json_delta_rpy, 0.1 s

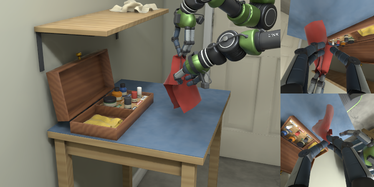R 345 34 279, 6 8 -99, -82 57 0, 0, tips 0 -6 145, 12 5 149, -12 7 147. L 312 103 193, 44 -60 -67, 81 59 0, 12, tips 0 16 145, 12 -14 147, -12 -14 147. Base. Camera 92 1270 559, 30 -90 -33, -95 -31 0

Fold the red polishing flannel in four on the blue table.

{"right": {"position": {"x": 0.2, "y": 0.4, "z": -0.2}, "rotation": {"roll": 0.0, "pitch": 0.0, "yaw": 1.5}}, "left": {"position": {"x": -0.5, "y": 0.7, "z": -0.2}, "grip": 0.16, "thumb": {"thumb_x": 0.0, "thumb_y": 3.6, "thumb_z": 0.0}, "index": {"index_x": 0.0, "index_y": -4.1, "index_z": 0.0}, "middle": {"middle_x": 0.0, "middle_y": -4.1, "middle_z": 0.0}}}
